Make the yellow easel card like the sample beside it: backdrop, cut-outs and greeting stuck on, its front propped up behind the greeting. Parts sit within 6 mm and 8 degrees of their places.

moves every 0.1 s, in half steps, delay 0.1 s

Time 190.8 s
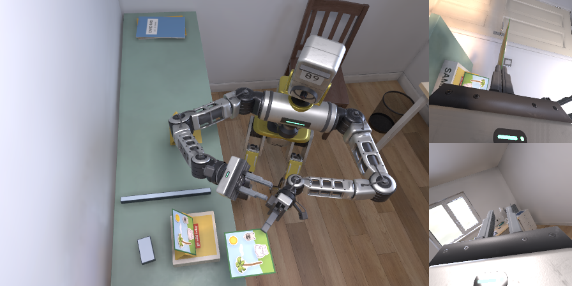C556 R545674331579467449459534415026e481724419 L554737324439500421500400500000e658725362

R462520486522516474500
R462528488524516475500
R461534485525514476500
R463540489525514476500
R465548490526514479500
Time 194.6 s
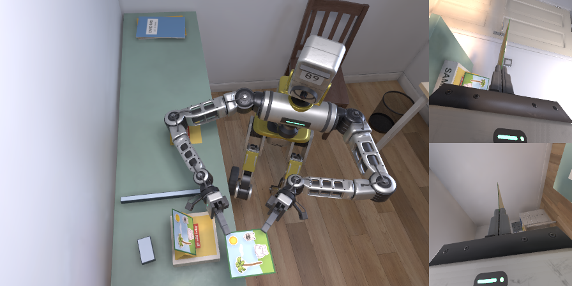C556 R525738321538498408501600499000e474742438 L554737324439500421500400500000e658725362

hold
R500496500500500500500
L500502500
L509502510
L522500529
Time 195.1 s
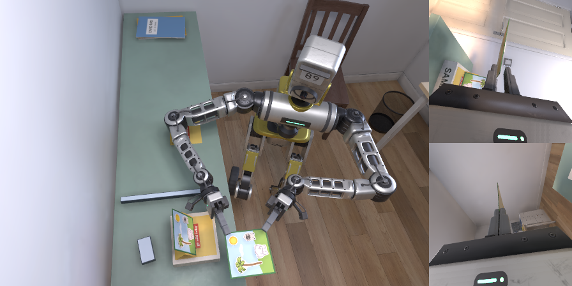C556 R525738321538499408501600499000e474741438 L554737324439500421500400500016e658725362

L532500542
L534500543
L525500532
L511500515
hold
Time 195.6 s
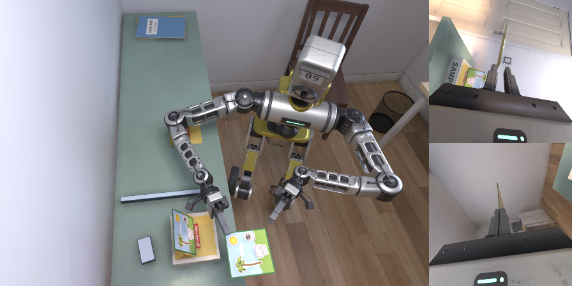C556 R525738321538499408501600499000e474741438 L562737334439500421500400500016e665726362

L500500500
hold
R500480500
R500442500
R500436500
R498466499
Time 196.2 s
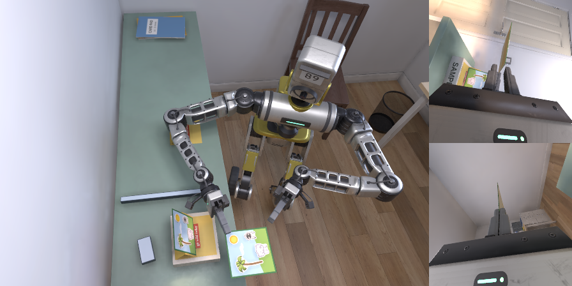C556 R525732321538499408501600499000e473736437 L562737334439500421499400500016e665726362

R498494499
hold
hold
B500500498
B500500492
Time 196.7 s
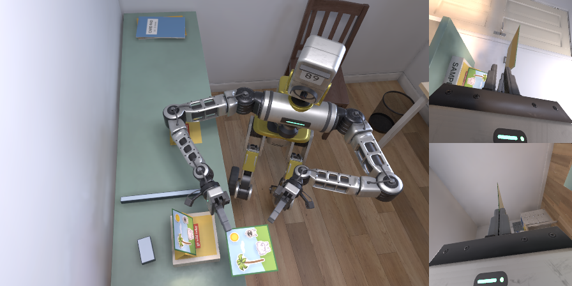C556 R525728321538499408501600499000e473732437 L562737334439500421500400500016e665726362

B500500484
B500500476
R499500502 B500500469
L497500501 B500500461
R497500501 B500500453
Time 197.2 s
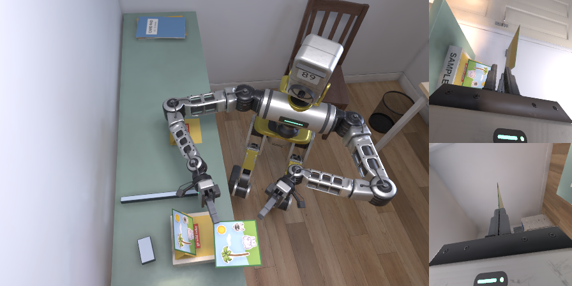C556 R513728328530499405501600499000e472732446 L551737338433500426500400500016e658726358

B500500447
B500500441
B500500436
B500500431
R499498502 B500500427
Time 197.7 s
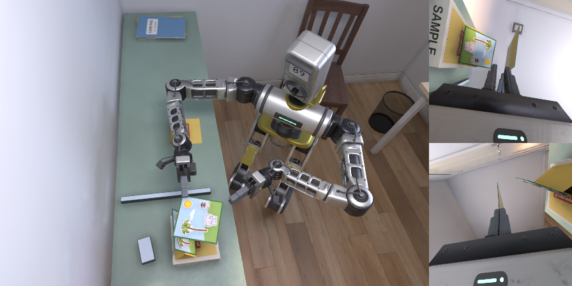C556 R486728351508499400501600499000e472732474 L525737352418500443500400500016e635726348

L499500502502502501500 B500500423
B500500421
L500500500500500500500 B500500420
B500500419
B500500419
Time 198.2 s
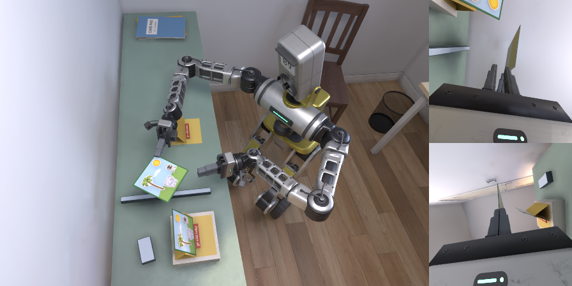C556 R459728391478499402500600499000e482732512 L496737380404500471500400500016e601726343

B500500420
B500500422
B500500425
B500500428
B500500432
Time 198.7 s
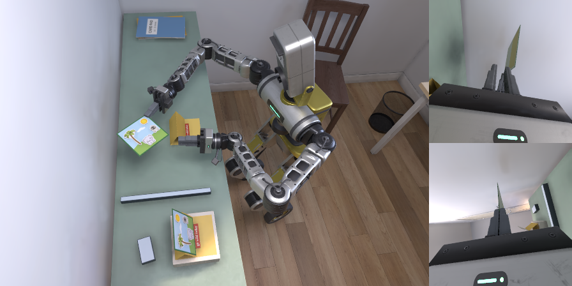C556 R445728437450499413500600499000e503732545 L477737415400500500500400500016e566726349

B500500437
B500500443
B500500449
R499500497 L501500498 B500500455
B500500462
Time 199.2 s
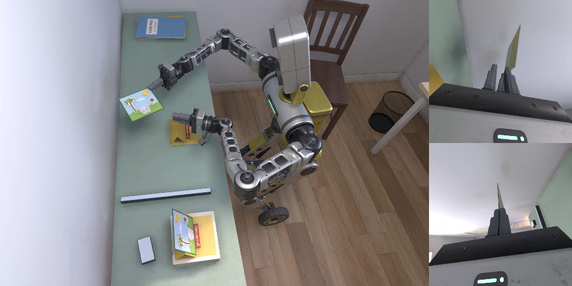C556 R444728472432499427499600499000e526732566 L470737444403500523500400500016e541726361

B500500470
R501500498 B500500478
L501500498 B500500486
R499500497
L499500497
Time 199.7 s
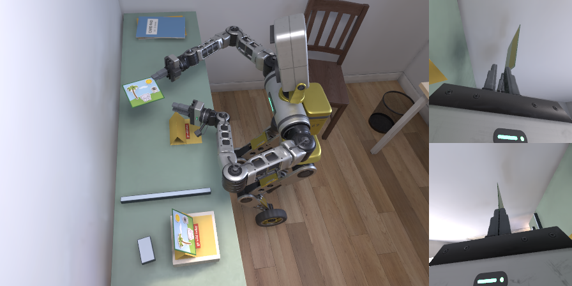C556 R445728486425499433499600499000e538732573 L470737455405500531500400500016e531726367

hold
L500500500
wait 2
L504508500486498496508
L508514501470494494500
L512518503465494491500e491460520
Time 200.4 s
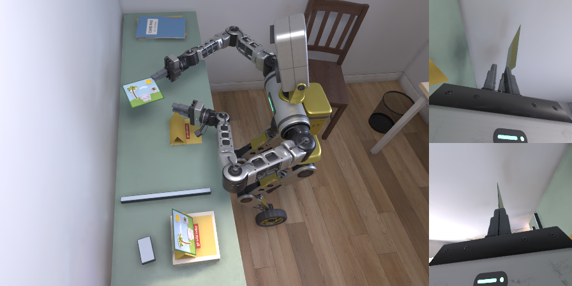C556 R445728486426499433499600499000e537732573 L470738455405503531499400504025e531725367

L516524504465496491500e492460518
L516526503466496492500
L516528503467496490500
L518526503465498490500
R501500498502498501500 L518526503465500490500
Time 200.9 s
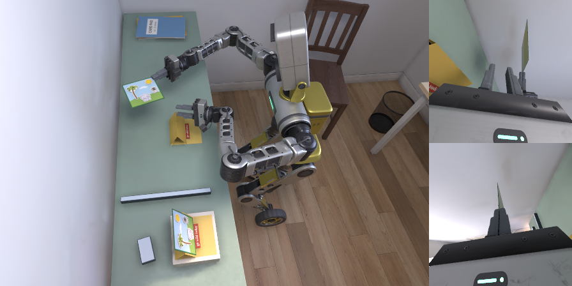C556 R445728486426499433499600499000e537732573 L474744456405519523490407536024e528716373

R507504494510490507500 L516524504468500489500
R513506490519480512500 L517526505468502489500
R518508488522474516500 L518526503466502488500
R522512483523474516500 L519526501466502488500e497472527
R523514482522474516500 L516524503469504487500e499472528
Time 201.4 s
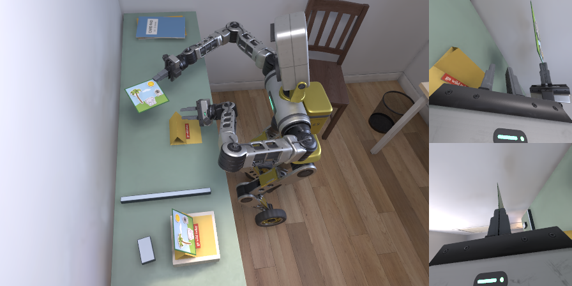C556 R448729484435502424491599510000e537725573 L479752457408535515482425564024e527710380

R523514482521474518500 L516526503469506487500
R522514483520474519500 L518528503469506487500
R522514483518472519500 L517526505469506485500
R524516484516472520500 L516524504468508484500
R524516484516472520500 L516526503469508485500
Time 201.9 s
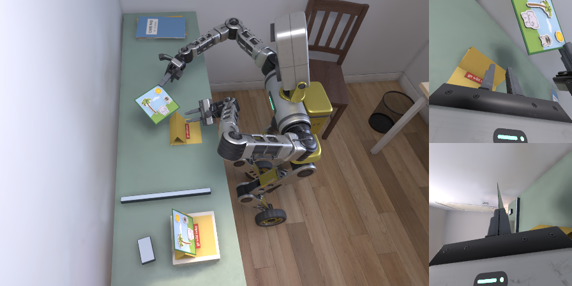C556 R454733479455509411470592524000e535720571 L484759458413550506478451584024e527704387

R523516486513472521500 L516526503470508483500
R521516485513472521500 L516526503470510483500
R521518487510472522500 L516528503472512484500
R521516487510470522500 L515528500473512482500
R521520487508470521500 L513524501473512482500
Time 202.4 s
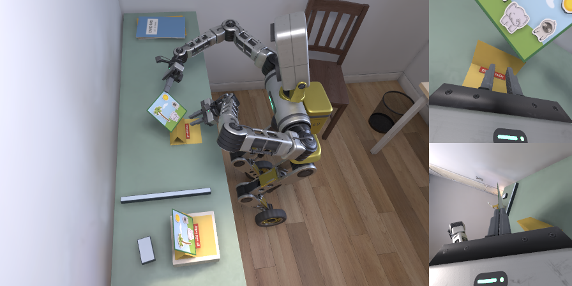C556 R460737475478514403445580524000e531721568 L488766458422563498481481596024e526702394

R520520489506470522500 L506516500475512483500
R519520491506470522500 L504510500485508489500
R519520491506470522500e478502475
R517524492503470523500e477504473
R513524495501470522500
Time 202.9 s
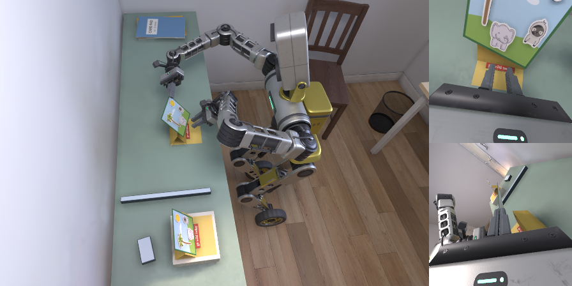C556 R466743472504519402425565510000e525723562 L490770458430571492488500599024e526701397

R510520498500470522500
R509516499500472520500
R504508500500482511500
hold
R500500500500500500500
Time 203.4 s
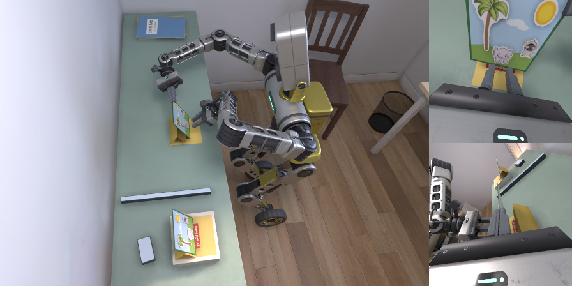C556 R469748471524522406414550490000e519726554 L490770458430571492488499599024e526701397

hold
hold
hold
hold
R492514503
R484528506501500498500 L497504501498500499532
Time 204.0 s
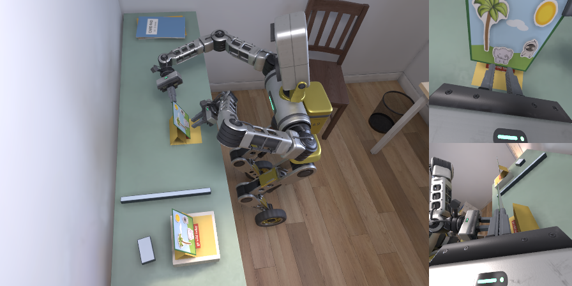C556 R468748471524522406414550490000e519726554 L490770458430571492488499599024e526701397

R482532507 L486522503
R482530507501502498500 L474544504
R485526505 L467554506
R488520502501500498500 L467552506
R494516500 L477536503
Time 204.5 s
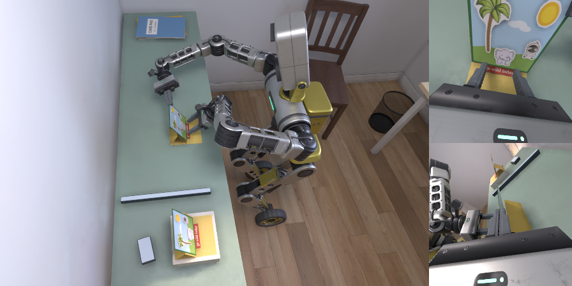C556 R464756473524523406415552491000e517730550 L484780459430571491488500599056e524706400

R494512498 L487522499
R496506498 L494514500e499504502
R498502499 L498512499e500500504
R497502501 L500506500
R496504500
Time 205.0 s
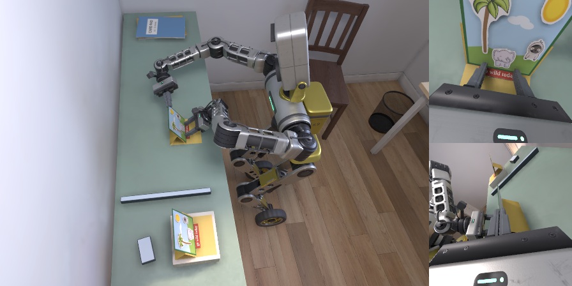C556 R463758473524523406415552491000e516731548 L481784459429570492488500599056e523710401

hold
hold
hold
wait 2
R500500500500500500510
R500500500500500500507
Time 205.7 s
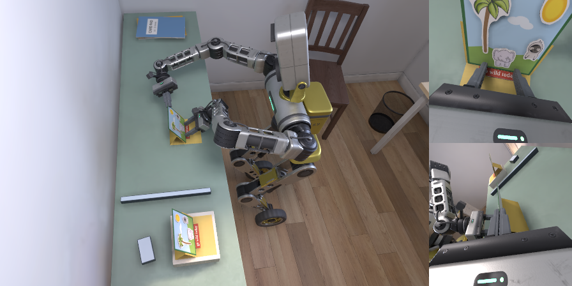C556 R462759473524523406415552491000e516732547 L481784459429570492488500599056e523710401

hold
hold
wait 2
R499500502500500500515
hold
hold
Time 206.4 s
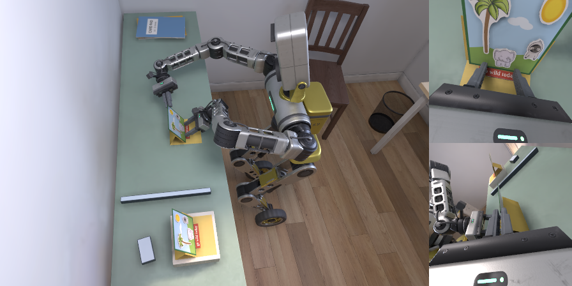C556 R462759473524523406415552491018e516732547 L481784459429570492488500599056e523710402

hold
R496498509
R494494526
R497500533506498500496
R507518529516490503500
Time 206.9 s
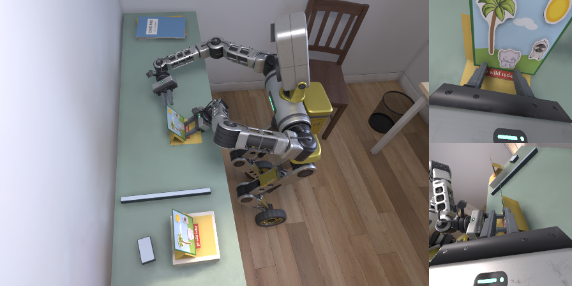C556 R462758475524523406415552491019e516732548 L481784459429570492488500599056e523710402

R518536519523484503500e494482489
R527548509529482504500
R530550506532480502500
R530550506532480502500
R527546507529482504500
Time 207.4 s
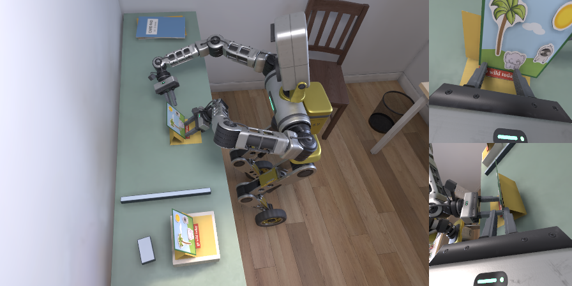C556 R467767480536544417415552490015e515728546 L481784459429570491488500599056e523710402

R522536505523484503500
R516528503517488501500
R506512500
hold
hold
